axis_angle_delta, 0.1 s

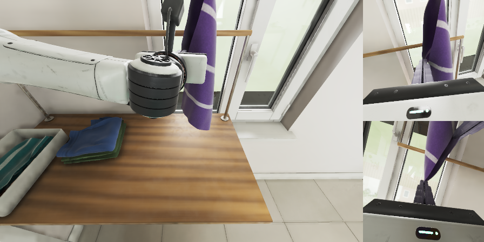R 569 -63 529, 96 -4 -28, 0 99 -14, 2. L 563 -1 347, 98 -13 -14, -14 -99 0, 2. Base. Head 0 42. Camera 154 0 468, 74 0 -67, 0 -100 0

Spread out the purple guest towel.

right position: 0.0 0.0 0.0; rotation: 0.03 -0.44 -0.90 0.1; gripper: 0.0
left gripper: 0.3
head: -0.1 -0.1
